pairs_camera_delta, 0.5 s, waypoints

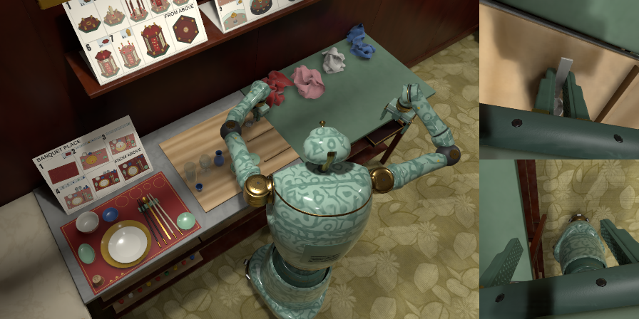R 687 -159 1779, -3 52 85, 73 59 -33, 99. L 88 -214 2029, -4 54 84, 65 65 -39, 11. Base. Camera 1627, 3 -54 -84

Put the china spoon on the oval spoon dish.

R: position x=+0 y=+0 z=+0 | L: position x=-5 y=-19 z=-57 rotation rx=-0.1 ry=+4.0 rz=+6.3 grip=-10 | base forward=+0 left=+0 turn_left=+0.0
